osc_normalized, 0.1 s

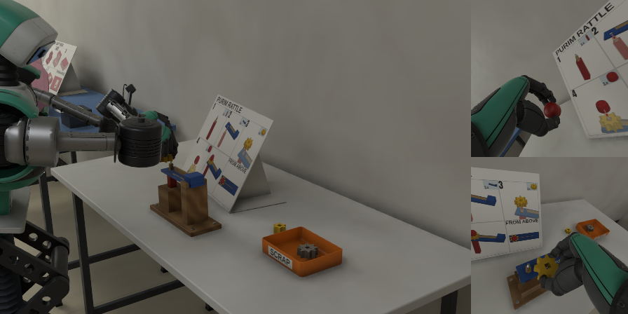R 444 139 952, 21 38 -90, 89 -45 2, 19, tips 14 23 124, 14 69 125, 6 45 62, -10 43 56, -22 42 50. L 490 490 913, 58 36 -73, -62 -38 -68, 25, tips 16 -27 124, 24 -66 126, 7 -67 125, -10 -43 56, -22 -42 51. Base. Camera 235 -1553 1484, 23 92 -31, 97 -25 -2

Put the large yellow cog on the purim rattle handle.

[0.033, 0.060, -0.005, -0.006, 0.004, -0.007, 0.93, 0.000, 0.000, 0.000, 0.000, 0.000, 0.000, 0.000, 0.000, 0.000, 0.000, 0.000, 0.000, 0.000, 0.000, 0.000, 0.000, 0.000, 0.000, 0.000, 0.000, 0.000, 0.80, 0.000, 0.000, 0.000, 0.000, 0.000, 0.000, 0.000, 0.000, 0.000, 0.000, 0.000, 0.000, 0.000, 0.000, 0.000, 0.000, 0.000, 0.000]
